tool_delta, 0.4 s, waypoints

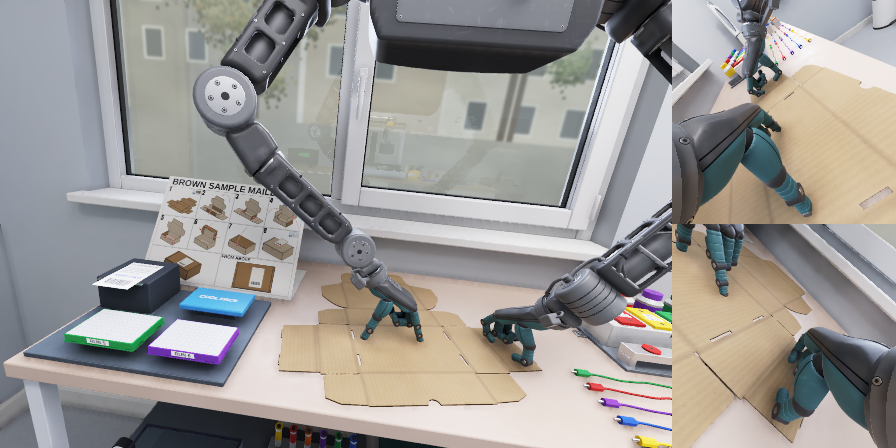R 403 412 552, 0 100 0, -35 0 93, 26, tips 14 20 106, 16 79 107, 6 44 74, -10 40 66. L 164 399 565, 1 100 1, -100 1 -4, 77, tips 19 18 121, 16 -106 124, 6 -44 75, -10 -40 66. Base. Camera 1230, 2 27 96, 100 -9 0

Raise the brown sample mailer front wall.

R504449509502500519509t506489501i500498503m500500500r500500500 L498481510499501521485t492484504i502499500m500500500r500500500 B500500500
